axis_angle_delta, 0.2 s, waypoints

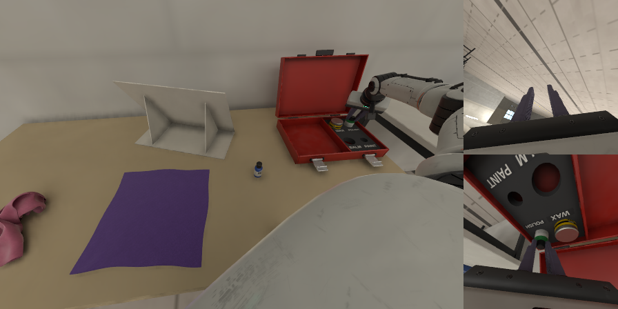R 327 -917 72, 24 -54 -81, 92 40 0, 23. L 189 857 318, -2 79 -61, -77 -41 -49, 36. Base. Head -38 45. Camera 134 -50 504, 56 -44 -70, -62 -79 0

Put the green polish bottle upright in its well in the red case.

right position: -0.1 0.1 -0.1; gripper: 3.8
left position: 0.0 0.0 0.0
base: 0.0 0.0 0.0
head: 0.1 0.0
